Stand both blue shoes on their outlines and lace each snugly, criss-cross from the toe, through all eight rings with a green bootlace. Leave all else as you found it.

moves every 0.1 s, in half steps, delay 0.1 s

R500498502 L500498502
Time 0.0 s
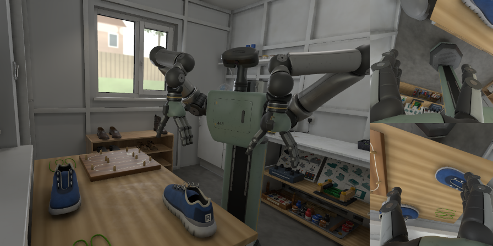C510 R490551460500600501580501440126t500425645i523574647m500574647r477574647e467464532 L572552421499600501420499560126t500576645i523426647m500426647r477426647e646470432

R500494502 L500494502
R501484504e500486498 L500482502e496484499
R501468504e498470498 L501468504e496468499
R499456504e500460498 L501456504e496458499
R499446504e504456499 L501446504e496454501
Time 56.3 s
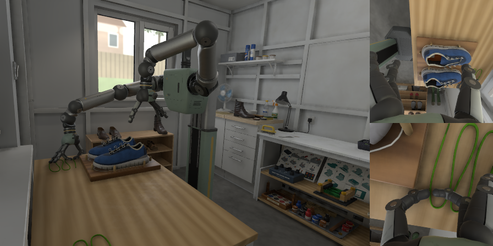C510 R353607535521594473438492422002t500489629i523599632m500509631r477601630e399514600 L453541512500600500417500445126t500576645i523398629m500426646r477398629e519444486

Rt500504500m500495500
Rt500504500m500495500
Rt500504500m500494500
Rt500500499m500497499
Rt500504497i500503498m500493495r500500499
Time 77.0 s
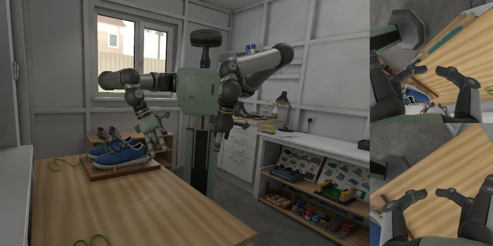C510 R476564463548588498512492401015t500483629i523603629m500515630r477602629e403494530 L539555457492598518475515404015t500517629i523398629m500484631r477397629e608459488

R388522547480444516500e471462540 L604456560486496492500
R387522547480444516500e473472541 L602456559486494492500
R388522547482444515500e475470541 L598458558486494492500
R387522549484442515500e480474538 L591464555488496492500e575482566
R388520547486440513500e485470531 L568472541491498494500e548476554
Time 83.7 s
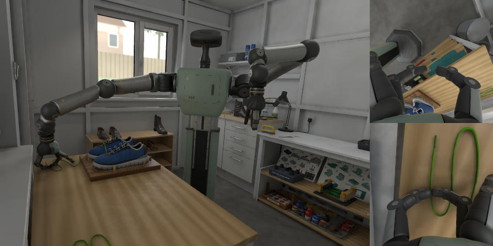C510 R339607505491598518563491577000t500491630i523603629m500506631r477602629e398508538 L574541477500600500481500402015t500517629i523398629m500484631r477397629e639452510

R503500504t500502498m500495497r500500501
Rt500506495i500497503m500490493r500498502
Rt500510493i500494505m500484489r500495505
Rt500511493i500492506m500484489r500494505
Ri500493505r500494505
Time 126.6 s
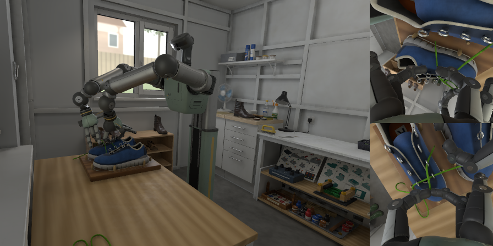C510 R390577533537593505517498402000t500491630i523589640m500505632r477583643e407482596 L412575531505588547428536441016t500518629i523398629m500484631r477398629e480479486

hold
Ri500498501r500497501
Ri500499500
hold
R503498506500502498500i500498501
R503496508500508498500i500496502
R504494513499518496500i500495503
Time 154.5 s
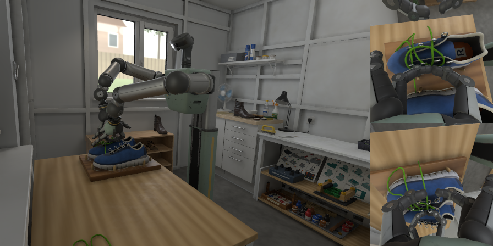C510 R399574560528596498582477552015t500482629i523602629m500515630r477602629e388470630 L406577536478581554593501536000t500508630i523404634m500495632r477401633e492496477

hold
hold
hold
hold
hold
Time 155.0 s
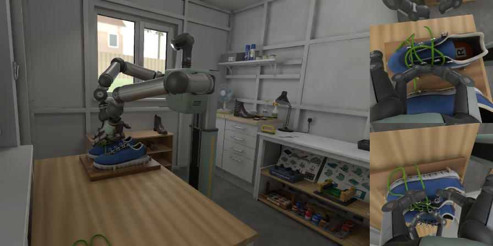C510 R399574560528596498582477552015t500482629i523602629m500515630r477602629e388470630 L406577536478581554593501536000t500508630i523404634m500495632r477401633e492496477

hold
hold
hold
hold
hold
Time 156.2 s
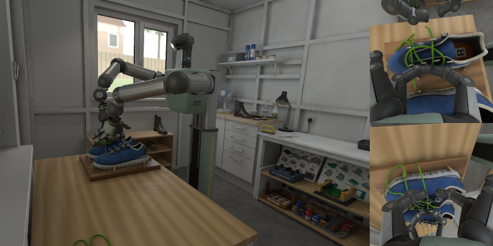C510 R399575557529596498580477556015t500482629i523602629m500515630r477602629e389472627 L406577536478581554593501536000t500508630i523404634m500495632r477401633e492496477

R506516479495492497500i500499501m500498499r500500501
R507516493t500503499i500496503m500495498r500497503
R504510501t500500501i500500499m500499500r500500501
R502502502t500502499i500499501m500497499r500499501
R502498502t500500501i500503498m500502502r500502498
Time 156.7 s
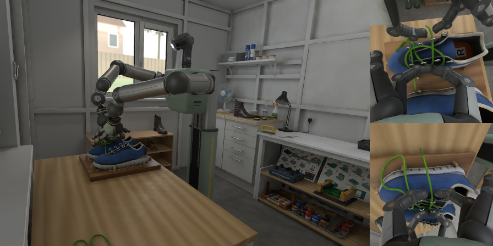C510 R400579553532595497576476560010t500484629i523600631m500512629r477601631e389475624 L406577536478581554593501536000t500508630i523404634m500495632r477401633e492496477

Rt500501500m500500501
Rt500504500m500497501
Rt500505500m500496500
Rm500495500
Rt500504500m500495500
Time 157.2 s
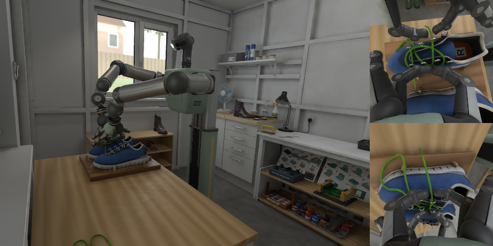C510 R400579553532595497576476560003t500488629i523603629m500509630r477600631e389475624 L406577536478581554593501536000t500508630i523404634m500495632r477401633e492496477

Rt500504500m500495500
Rt500504500m500495500
Rt500505500m500495500
Rt500503499m500497499
Rt500504497i500499501m500493496r500501499
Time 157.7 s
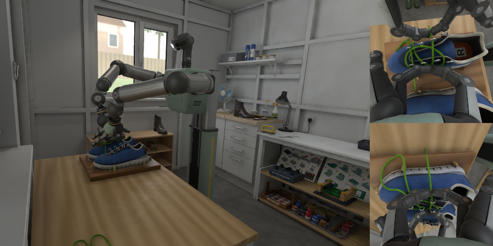C510 R400579553532595497576477560000t500490631i523603629m500507632r477600631e389475624 L406577536478581554593501536000t500508630i523404634m500495632r477401633e492496477

Rt500508494i500496504m500487492r500498501
Rt500510493i500493506m500484489r500495504
Ri500492506r500493505
Ri500493505r500495504
Ri500494505r500497502
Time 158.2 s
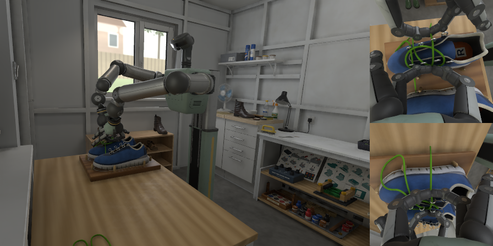C510 R400579553532595497576477560000t500492629i523595635m500504630r477592638e389475624 L406577536478581554593501536000t500508630i523404634m500495632r477401633e492496477

Ri500493504r500499500
Ri500493504r500499500
Ri500493504r500497502
Ri500493504r500494503
Ri500493504
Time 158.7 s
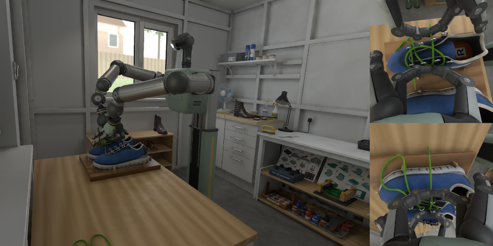C510 R400579553532595497576477560000t500492629i523586641m500504630r477588640e389475624 L406577536478581554593501536000t500508630i523404634m500495632r477401633e492496477

Ri500494503r500497502
Ri500496502r500496502
Ri500497501r500496502
Rr500498501
Rr500498501
hold
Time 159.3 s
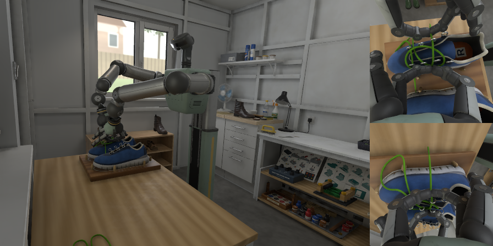C510 R400579553532595497576477560000t500492629i523578645m500504630r477580645e389475624 L406577536478581554593501536000t500508630i523404634m500495632r477401633e492496477

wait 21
Lt500498499i500499500m500503498
Lt500502499i500497498m500499499r500499499
Lt500507500i500495496m500493499r500497497
Lt500509500i500496496m500490499r500496496
Lt500507499i500496496
hold
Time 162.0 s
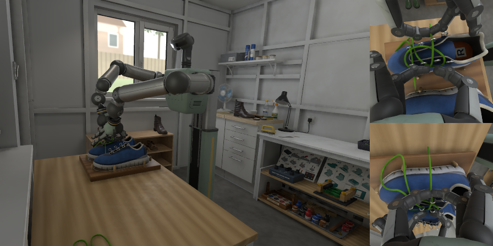C510 R400579553532595497576477560000t500492629i523578645m500504630r477580645e389475624 L406577536478581554593501536011t500515630i523401632m500487631r477398630e492496477

hold
Lt500501500
L502492502
L502480502
L502470498498498500500
L497460492496494499500
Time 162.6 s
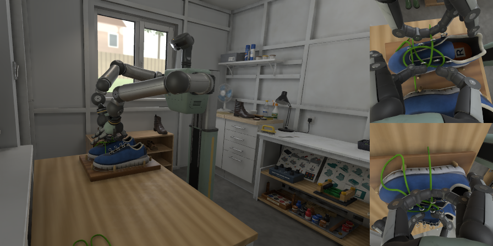C510 R400579553532595497576476560000t500492629i523578645m500504630r477580645e389475624 L406575536478581554593501536015t500517629i523401632m500485631r477397629e493494476

L492460489493490497500
L490468490493488497500e493474505
L493480493493490497500
L498490498
hold
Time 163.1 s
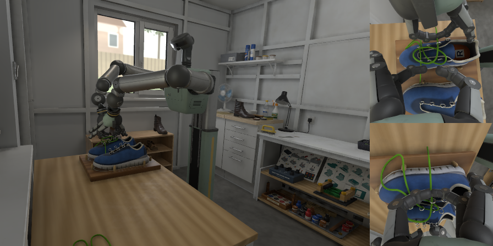C510 R400579553532595497576476560000t500492629i523578645m500504630r477580645e389475624 L404567533476585547590501544015t500517629i523401632m500485631r477397629e493489477

hold
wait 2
R497496515502504498500
R489492530504506497500
R481486550508510497500e494486525
R478482567514516499500
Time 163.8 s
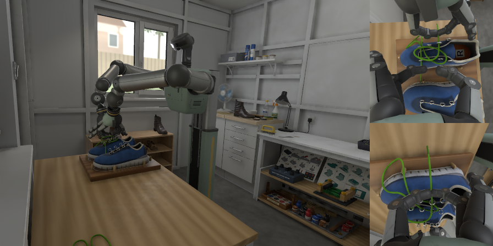C510 R399578557533594498578474557000t500492629i523578645m500504630r477580645e388473628 L404567533476585547590501544015t500517629i523401632m500485631r477397629e493489477

R480480567518516509500
R486482559520514519500
R491482550521514527500
R494484544521512529500
R495486538521510527500
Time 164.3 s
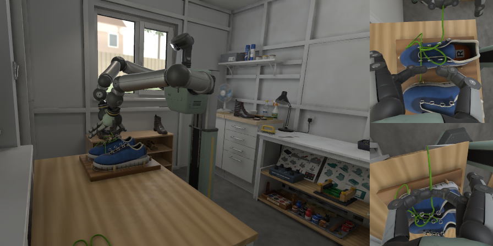C510 R393573574517598511590480540000t500492629i523578645m500504630r477580645e389465632 L404567533476585547590501544015t500517629i523401632m500485631r477397629e493489477

R495488538521510527500
R495490531516508523500
R498492523511506516500
R500494512505502507500
L500498502
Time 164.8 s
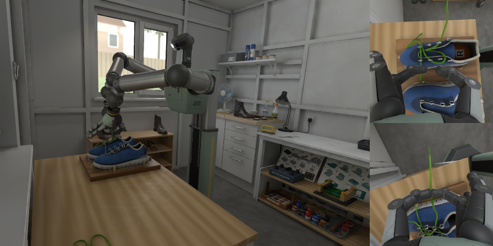C510 R392571581501597523594492532000t500492629i523578645m500504630r477580645e392461628 L404567533476585547590501543015t500517629i523401632m500485631r477397629e493489477

R500498502
hold
hold
hold
R499498514
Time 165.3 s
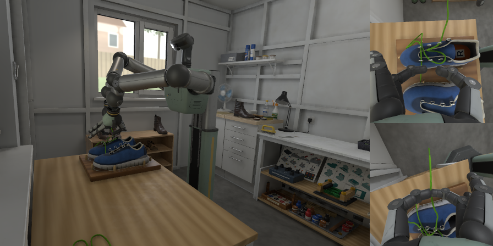C510 R391571581501597523594492532000t500492629i523578645m500504630r477580645e392461628 L404567533476585547590501543015t500517629i523401632m500485631r477397629e493489477

R493496528 Lt500499500i500496497m500501500
R489494539 L501500506497500494500i500498498m500502499r500502502
R487494543e495490529 L500500512493500485500t500498500i500497497m500501500r500500501
R487494541 L497498517488498478500i500499499m500502499r500502502
R489496530 L497498519485498472500t500499500i500498498m500501500r500499500
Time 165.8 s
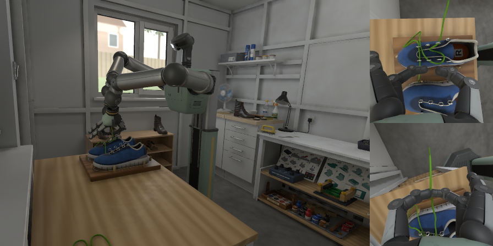C510 R388570589501597523594492532000t500492629i523578645m500504630r477580645e391459636 L404568534484589543590495544013t500516629i523398630m500486630r477397629e486486481

R495498519 L498500521484498470500i500499499
L498500521483498471500
L500502520482498469500m500499500
L500500520484498468500
L500502520484498468500e427472588
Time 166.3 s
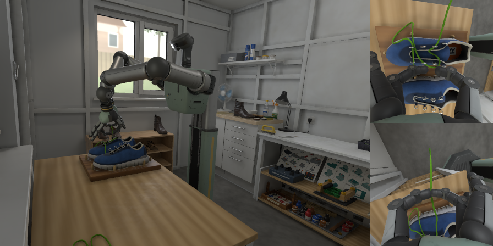C510 R388570592501597523594492532000t500492629i523578645m500504630r477580645e390458638 L404568539510595530584476548012t500516629i523398629m500486630r477398629e466480497

L500502520483498471500e430470598
L499500516486500476500e443480590
L500498512491500483500e460490570
L503498506494500491500
hold
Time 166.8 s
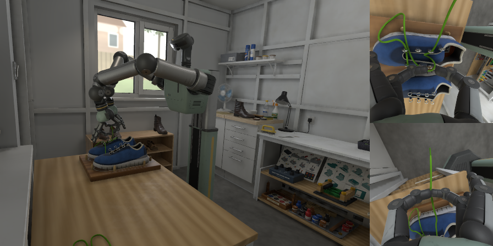C510 R387570592501597523594492532000t500492629i523578645m500504630r477580645e390458638 L404569543529594520578465552013t500516629i523398629m500486630r477397629e454475516

hold
hold
hold
hold
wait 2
R502498500 L504500497
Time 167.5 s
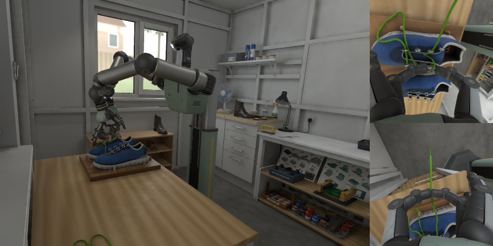C510 R388570592501597523594492532000t500492629i523578645m500504630r477580645e390458638 L404569543529594520578465552013t500516629i523398629m500486630r477397629e454475516

hold
L504498499
L504498501
hold
R502498502
R498496511
R496494521
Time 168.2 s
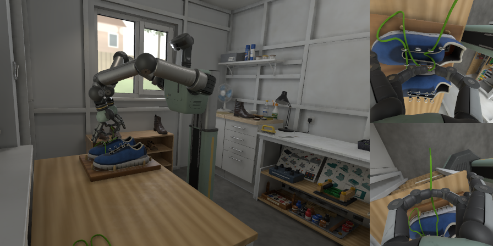C510 R387569592501597523594492532000t500492629i523578645m500504630r477580645e390458639 L404569543528594520578465551013t500516629i523398629m500486630r477397629e454475516

R494494525
R494494523
R497494515
hold
hold
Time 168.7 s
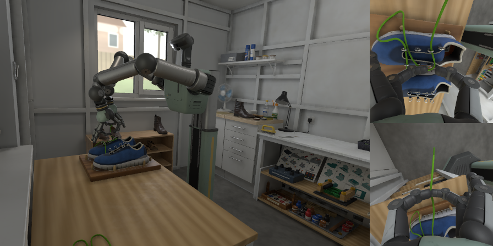C510 R385568597501597523594492532000t500492629i523578645m500504630r477580645e390457644 L404569543529594520578465552013t500516629i523398629m500486630r477397629e454475516

hold
hold
R503500495 L507506503500496500500
R504500491 L511514506500492502500
R504500491 L516520507502492502500
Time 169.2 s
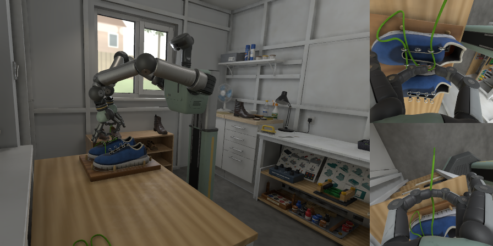C510 R386569597501597523594492532000t500492629i523578645m500504630r477580645e390458642 L404570543528594520577465553013t500516629i523398629m500486630r477397629e455476514

L516522507502490500500
L514520508502490500500
L511516506500492502500
L509510504
hold
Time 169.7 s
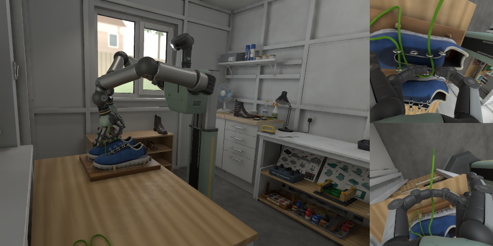C510 R386569596501597523594491532000t500492629i523578645m500504630r477580645e390458642 L407576545526594524573465559013t500516629i523398629m500486630r477397629e457481509

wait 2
L502500502
L503504504
L503506506
L503506506
L503506506500500498500
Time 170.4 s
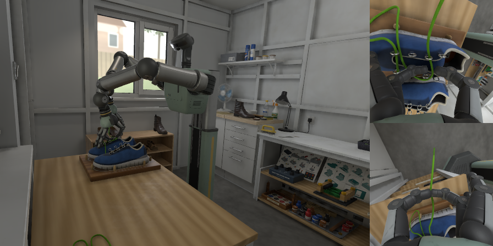C510 R386569596501597523594492532000t500492629i523578645m500504630r477580645e390458642 L407577546526594524573465559013t500516629i523397629m500486630r477397629e457481509

L503506506
L502498500500500500500
L504496497
Li500501501
hold
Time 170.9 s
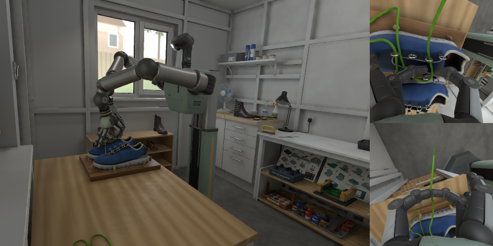C510 R386569596501597523594492532000t500492629i523578645m500504630r477580645e390458642 L407577546526594523573465559013t500516629i523397629m500486630r477397629e456482509

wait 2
Lt500498500m500502500
Lt500495500m500505500
hold
Lt500496500m500505500
Lt500496500m500505500
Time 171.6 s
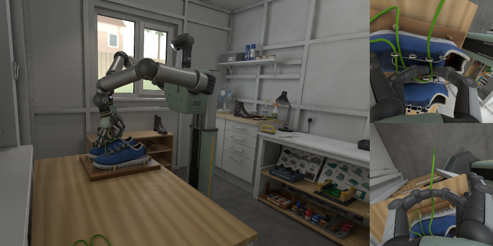C510 R386569596501597523594492532000t500492629i523578645m500504630r477580645e390458642 L407577546526594523573465559004t500512629i523397629m500490630r477397629e456482509

Lt500496500m500505500
Lm500505500
Lt500495500m500506500
Lt500495499m500506499
Lt500497498m500505497
Lt500494496i500505504m500510494r500505504
Li500506505r500506505
Li500506505r500506505
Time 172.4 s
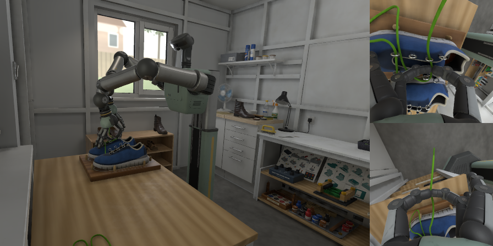C510 R386569596501597523594492532000t500492629i523578645m500504630r477580645e390458642 L407577546526594523573465559000t500509630i523398630m500494632r477399631e456482509

Li500506505m500508495r500506505
Li500506505r500506505
Lt500494496i500506505m500509494r500507505
Lt500493495i500506505m500510493r500507504
Lt500492495i500506505m500512493r500507504
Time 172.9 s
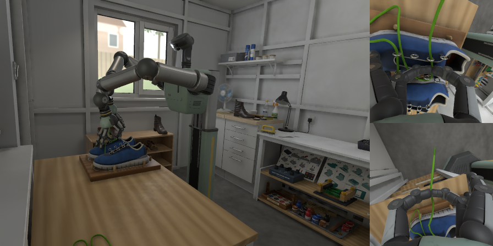C510 R386569596501597523594492532000t500492629i523578645m500504630r477580645e390458642 L407577546525594523573466559000t500508630i523401632m500494631r477408638e456481509

Lt500492495i500506505m500513492r500507504
Lt500491494i500506505m500514491r500507504
Lm500514490r500507504
Li500508506r500507504
Li500509506r500507504
Lr500507504
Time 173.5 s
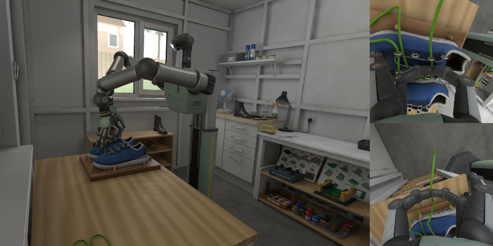C510 R386569596501597523594492532000t500492629i523578645m500504630r477580645e390458642 L407577546525594523573466559000t500508629i523403634m500495631r477414641e457481509

R504498497 Li500507505r500507504
R506500489
R512502477 L507500503i500507505
R517504460 L508492501504502497500r500505502
R520506452 L510484500r500504502
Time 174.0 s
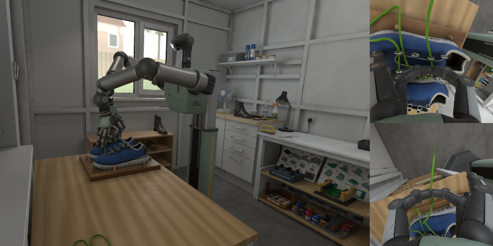C510 R388570589501597523594491532000t500492629i523578645m500504630r477580645e390459637 L407576546525594523574466558000t500508629i523408638m500495631r477419644e457481509

R518506456 L509478496504502497500i500507504r500503501
R513502471 L507474495502502498500t500493496i500507504m500510494r500503501
R508500488 L506474491t500496497i500506504m500507496
L506478487i500507504e503480504
L503484483502502502500i500505502e508482497
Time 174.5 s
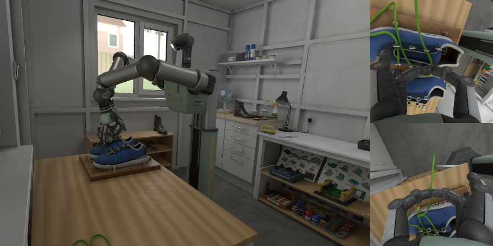C510 R390571584501597523594492532000t500492629i523578645m500504630r477580645e392461631 L409570543527593524574464557000t500508629i523416643m500495631r477423645e458477508

L503486481505504507500i500501500
L503492481511506518500i500501500
R502498500 L501496486515508526500i500503501
L504498487517508529500t500495497m500508495
L502500489518508531500m500507496
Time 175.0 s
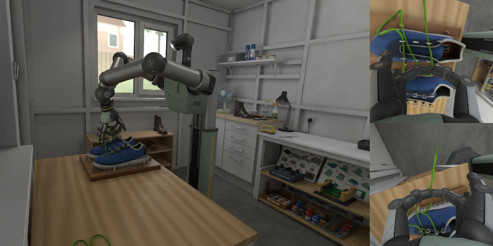C510 R390571584501597523594492532000t500492629i523578645m500504630r477580645e392461631 L408569539512594533583472549000t500508629i523421645m500495631r477423645e469477495

L500500490518508531500m500508495
L500500490520508531500m500507496
L500500490519510529500t500494497m500509495r500499500
L500502490517508529500t500493496m500510494e554524462
L501504492517508529500t500494497m500509495
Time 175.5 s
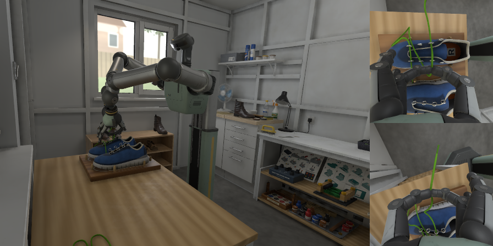C510 R390570584501597523594492532000t500492629i523578645m500504630r477580645e392460631 L407569536489587548592490539000t500508629i523422645m500495631r477422645e486483481

L501510492515508528500t500494496m500510494
L501516496511506518500t500495497m500509495r500501500
L500522500m500507496
L498520502502500502500
L501518504
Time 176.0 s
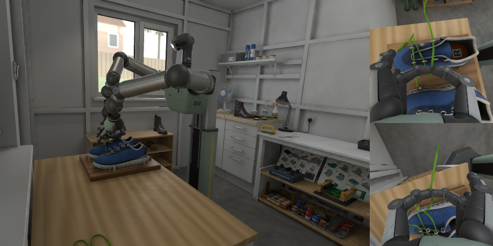C510 R390571584501597523594492532000t500492629i523578645m500504630r477580645e392461631 L407573535480580556594500534000t500508629i523422645m500495631r477423645e492490477

L502510502
hold
hold
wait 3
L501498504
L499498504
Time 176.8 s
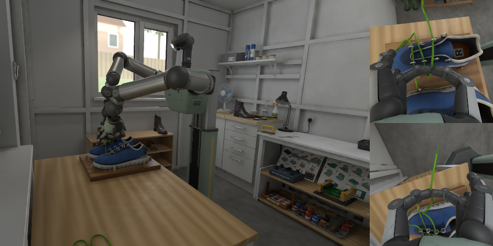C510 R390571584501597523594492532000t500492629i523578645m500504630r477580645e392461631 L407575535480580556594500534000t500508629i523422645m500495631r477423645e492491477

hold
hold
R501498504
R498496513 L498498502498500502500t500497498i500497499m500505497r500496499
R494496523 L496500503t500502499i500488494m500499498r500486493
R490494532 L495500505498502502500t500508500i500478487m500492499r500482490
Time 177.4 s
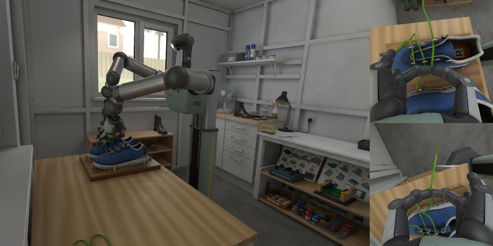C510 R390570585501597523594492532000t500492629i523578645m500504630r477580645e391460633 L406575535479581555594501534000t500508629i523421644m500495631r477421645e492491477

R488494537 L495500505498502502500t500509500i500481487m500490500r500480487
R489494539 L496500503t500509500i500485489m500491500r500485489
R489492539e499490527 Lt500505500i500495496
R488492537 Lt500502500m500498500
R490494536 Li500496497
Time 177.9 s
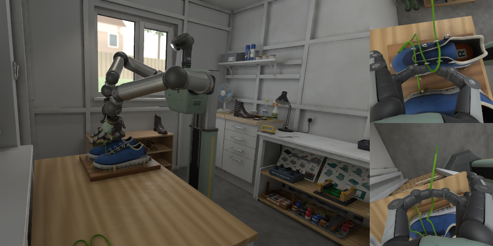C510 R386569595501597523594492532000t500492629i523578645m500504630r477580645e390458642 L405575535479581555594502534016t500517629i523400632m500484631r477398630e491491478

R490494534
R493494528 L500498502
R497496515
R499498506
hold
